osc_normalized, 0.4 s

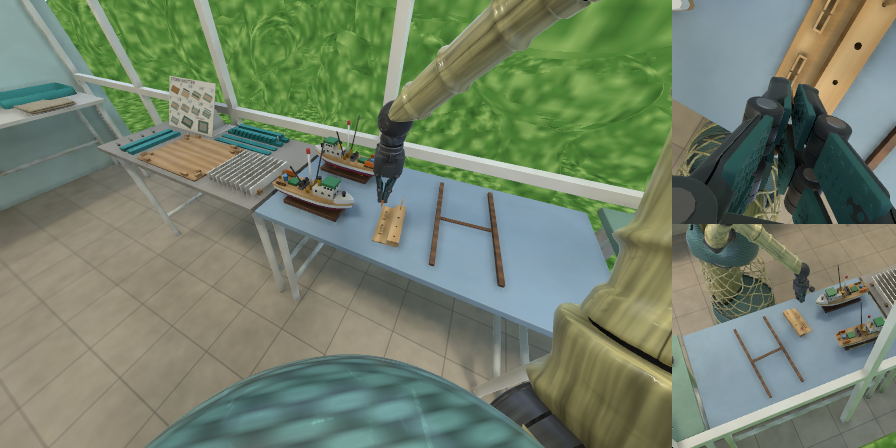R 672 -256 971, 2 -2 -100, -32 -95 1, 4. Base. Camera 130 -14 1407, 70 -12 -71, -16 -99 0

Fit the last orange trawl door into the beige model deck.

[0.070, 0.399, 0.430, -0.039, -0.006, 0.309, 1.00, 0.000, 0.000, 0.000]
